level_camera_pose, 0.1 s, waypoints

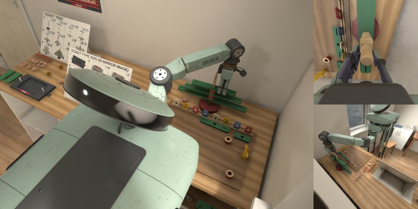R 349 829 895, 0 100 0, 41 0 91, 36. Base. Camera 986, 0 73 69, 100 0 0
R587707474500600500541500591036 B500500500

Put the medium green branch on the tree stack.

R587707474500600500541500591046
